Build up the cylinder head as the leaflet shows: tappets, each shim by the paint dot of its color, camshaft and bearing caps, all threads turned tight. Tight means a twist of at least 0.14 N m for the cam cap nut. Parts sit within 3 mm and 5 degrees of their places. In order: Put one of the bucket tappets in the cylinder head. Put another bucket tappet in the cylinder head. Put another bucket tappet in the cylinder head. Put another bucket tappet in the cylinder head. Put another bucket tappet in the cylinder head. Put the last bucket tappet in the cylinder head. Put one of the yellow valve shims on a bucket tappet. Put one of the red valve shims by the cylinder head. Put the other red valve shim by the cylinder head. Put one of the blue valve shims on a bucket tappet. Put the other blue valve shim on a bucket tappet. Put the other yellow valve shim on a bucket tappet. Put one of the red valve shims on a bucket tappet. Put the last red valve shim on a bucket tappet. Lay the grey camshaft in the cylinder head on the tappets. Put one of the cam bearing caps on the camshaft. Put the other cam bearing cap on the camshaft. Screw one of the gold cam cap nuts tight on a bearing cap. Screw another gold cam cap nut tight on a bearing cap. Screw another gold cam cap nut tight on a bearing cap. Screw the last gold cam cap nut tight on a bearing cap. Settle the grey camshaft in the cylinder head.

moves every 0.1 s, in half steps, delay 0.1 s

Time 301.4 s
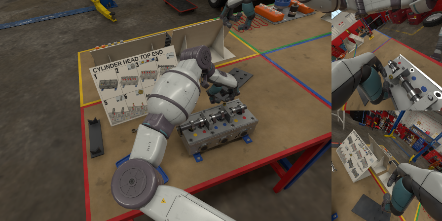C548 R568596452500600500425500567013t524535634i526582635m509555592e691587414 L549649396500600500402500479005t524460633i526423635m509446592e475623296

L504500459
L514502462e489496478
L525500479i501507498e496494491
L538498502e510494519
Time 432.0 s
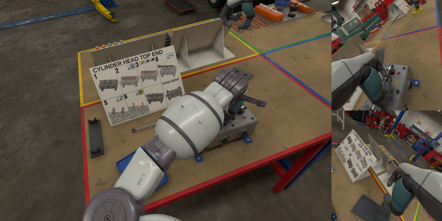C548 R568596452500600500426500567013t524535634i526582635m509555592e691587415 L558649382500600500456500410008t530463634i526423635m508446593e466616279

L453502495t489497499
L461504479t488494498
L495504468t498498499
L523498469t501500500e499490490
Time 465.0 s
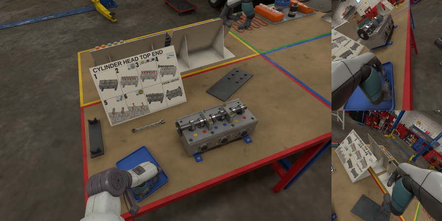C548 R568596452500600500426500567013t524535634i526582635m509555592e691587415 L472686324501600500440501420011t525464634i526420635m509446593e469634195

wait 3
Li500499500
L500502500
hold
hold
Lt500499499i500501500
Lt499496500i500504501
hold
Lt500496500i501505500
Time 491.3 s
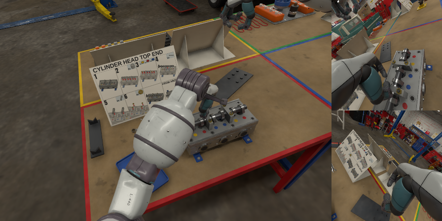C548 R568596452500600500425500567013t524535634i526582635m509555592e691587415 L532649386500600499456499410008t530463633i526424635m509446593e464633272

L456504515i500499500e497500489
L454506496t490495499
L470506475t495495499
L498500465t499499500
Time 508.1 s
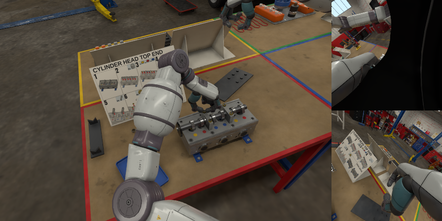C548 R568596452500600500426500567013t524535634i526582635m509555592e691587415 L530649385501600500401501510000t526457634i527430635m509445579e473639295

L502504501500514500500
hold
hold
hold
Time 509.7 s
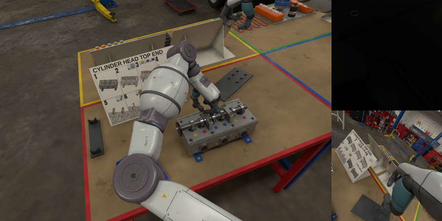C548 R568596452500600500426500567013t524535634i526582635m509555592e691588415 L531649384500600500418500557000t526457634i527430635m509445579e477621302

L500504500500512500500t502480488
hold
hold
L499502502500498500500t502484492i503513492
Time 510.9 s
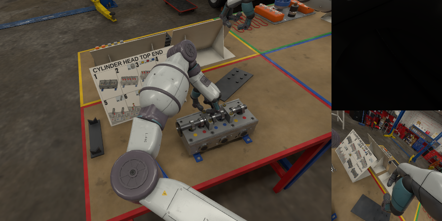C548 R568596453500600500426500567013t524535634i526582635m509555592e691587415 L531649385500600500414500551004t526460634i527426635m509445580e476616301

L497498501501462498500m500500507e481494464
L497498501501462498500m499500507
L498500499500462500500m499501506
L498500499503462499500m500501505
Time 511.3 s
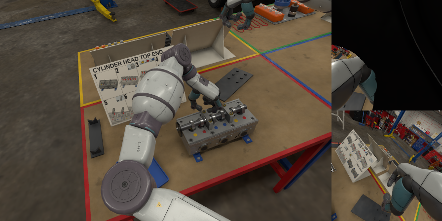C548 R568596452500600500426500567013t524535634i526582635m509555592e691587415 L531648385500600499403500525007t525461634i526423635m509445589e473615294

L497500501503462499500m500500503
L497500501501462498500e484492462
L497500501501462498500
L500498500501462498500
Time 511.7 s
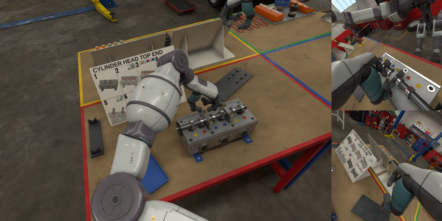C548 R568596452500600500426500567013t524535634i526582635m509555592e691587415 L530648385500600500400500496007t525461634i526422635m508446593e469615286

L498500499501462498500
L498500499502462501500
L498500499502462501500e488484459
L498500499501462498500
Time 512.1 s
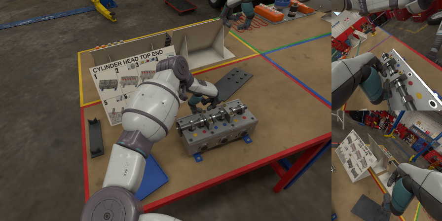C548 R568596452500600500426500567013t524535634i526582635m509555592e691587415 L530648385499600500406499467007t525461634i526422635m508446593e466614278

L498500499501462498500
L498500499501462498500
L498500499502462501500e494480465
L498500499502462501500
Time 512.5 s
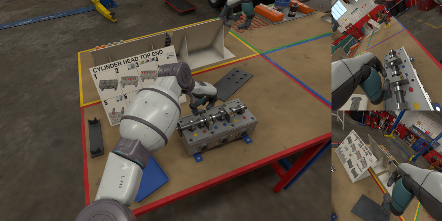C548 R568596452500600500426500567013t524535634i526582635m509555592e691587415 L530648385500600499419500441007t525461634i526422635m508446593e464611271

L499500497503464499500
L499500497501464498500
L498500499500462500500e498476474
L500502500502462501500
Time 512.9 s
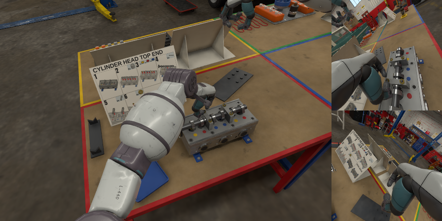C548 R568596452500600500426500567013t524535634i526582635m509555592e691588415 L529649385501600500439500421007t525461634i526422635m508446593e464607265

L497504496502466501500
L492504485500478500500e498486474
L491502475e496490469
L508500477e498498483
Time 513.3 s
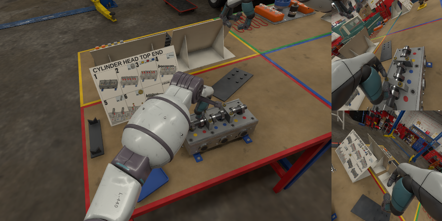C548 R568596452500600500426500567013t524535634i526582635m509555592e691587415 L528649382500600500457500410008t525461634i526420636m508446593e463602258

L525502486e501500503
L531504510i501505498e504496522
L522502530e508492536
L501502537i500501500
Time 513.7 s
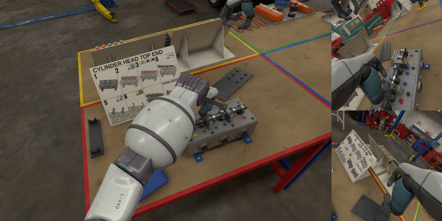C548 R568595452500600500425500567013t524535634i526582635m509555592e691587415 L533649383500600500457500410007t525461634i526422635m508446593e464601260

L479500530
L464500519t498499499
L455502512
L453502495t489497498
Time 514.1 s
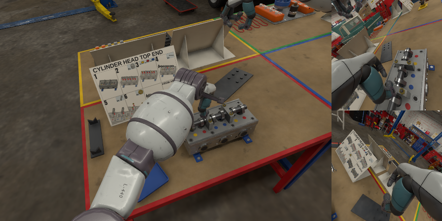C548 R569595452500600500426500567013t524535634i526582635m509555592e691588415 L531649387500600500457500410008t535463634i526423635m508446593e465602264

L457502479t485497498e491506459
L488504471e495498468
L522500471t499500500
L539498478t502500501
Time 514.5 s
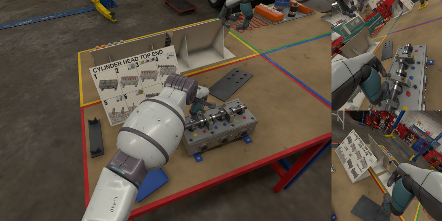C548 R567596452500600500425500567013t524535634i526582635m509555592e690588415 L525649382500600501457501410007t522460633i526420637m508446593e463602257

L549500485
L542504507i501506497
L522502530i501504499
L499502536i500501500
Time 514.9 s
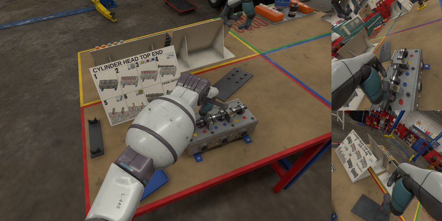C548 R568595452500600500426500567013t524535634i526582635m509555592e691587415 L534649384500600500457500410006t524460634i526423635m508446593e464601262

L477502531e502498513
L464500519i500499500
L457502513t494498499
L453504495t489499498
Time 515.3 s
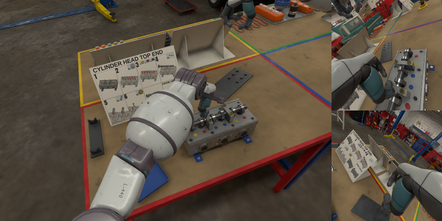C548 R569595452500600500426499567013t524535634i526582635m509555592e691587415 L531649387500600500456500410006t535461634i526423635m508446593e465601264

L455504478t485500498
L472502471t482503499
L510502473t495500500
L527498496t501500501e503488506
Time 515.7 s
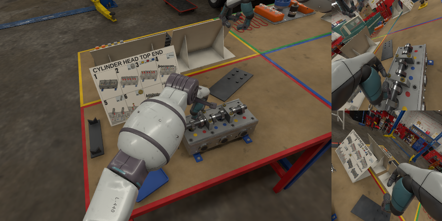C548 R566596452500600500425500567013t524535634i526582635m509555592e690587415 L525649382501600501457501410007t521460632i526420636m508446593e463603257

L531500514
L523500512t502500500i501504498
Li500502500
Li500501500
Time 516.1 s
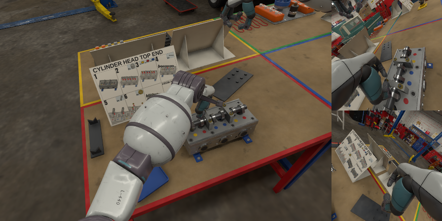C548 R569596453500600500426500567013t524535634i526582635m509555592e691587415 L530649385500600500457500410006t524461633i527423635m508446593e464602261

hold
hold
hold
L503500504500502500500t500497500i500503500
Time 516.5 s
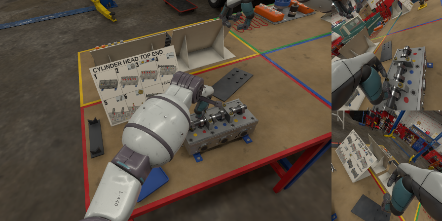C548 R568596452500600500425500567013t524535634i526582635m509555592e691587415 L529649384500600500457500410006t524460633i527423635m508446593e464602260

L501500503500504500500t500496500i500505500
L499500502500504500500t500496500
L500500500500504500500t500496500i500505500
L502500501500504500500t500502500i500505500
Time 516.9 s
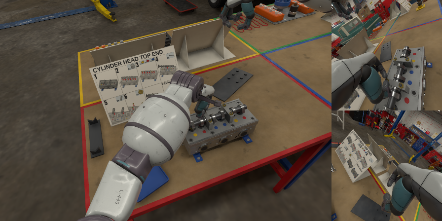C548 R568596452500600500426500567013t524535634i526582635m509555592e691588415 L529649385500600500454500411000t524457633i527428635m508446593e464602261

L502500501500504500500i500505500
L501500503500504500500t501497498i501503498
L500502500500504500500m500500498
L498502499500504500500t501494498i501503498m500500497
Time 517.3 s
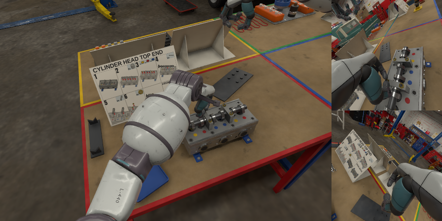C548 R568596452500600500426500567013t524535634i526582635m509555592e691588415 L529649385500600500451500413000t524459633i528431635m508446593e464603262

L500500500500504500500t500494498m500500496
L500500500500504500500t500494498i500505498
L500502500500504500500t500493498m500500498
L500502500500504500500i501506497m500500498
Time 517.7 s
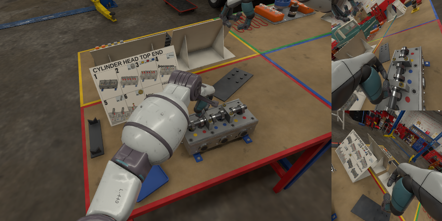C548 R568596452500600500426500567013t524535634i526582635m509555592e691588415 L529649385500600500449500414000t524458633i527430635m508446589e464603262

L500502500500504500500t501492497
L499502502500504500500
L501502503500504500500t501491496i502508496m500500498
L502502501500504500500
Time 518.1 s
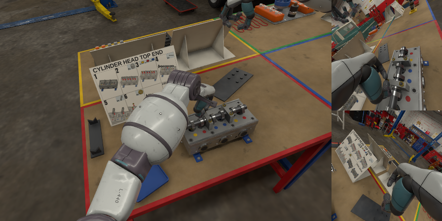C548 R568596452500600500426500567013t524535634i526582635m509555592e691588415 L529649385500600500446500416000t525458634i527430635m508446587e464604262

L500502500500506500500
Lt500489495i501509495m500500499
L502502501500504500500
hold
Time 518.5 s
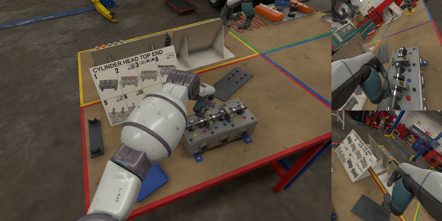C548 R568596452500600500426500567013t524535634i526582635m509555592e691588415 L529649385500600501443501418000t524458634i527431635m508445585e464605263

L499502502500502500500t501488494i502510495m500500499
hold
L499502502500502500500t501487493i502511494m500500498
hold
L501502503500502500500t501485493i502512494
